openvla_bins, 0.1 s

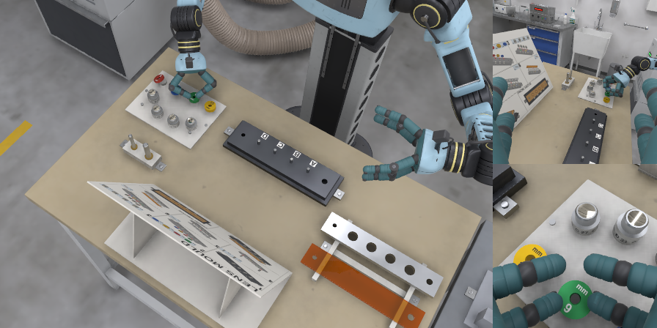R -144 -174 1433, 6 96 28, -100 8 -5, 12, tips 19 -14 108, 19 14 107, -19 18 109, -19 -18 109. L 257 -41 1033, -95 -18 24, 26 -90 34, 112, tips 19 66 131, 19 -66 131, -19 -66 131, -19 66 131. Base. Camera 1201, 1 -49 -87

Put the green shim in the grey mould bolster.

128 128 128 128 128 128 12 128 128 128 128 128 128 128 128 128 128 128 128 128 128 128 128 128 128 255 128 128 128 128 128 128 128 128 128 128 128 128 128 128 128
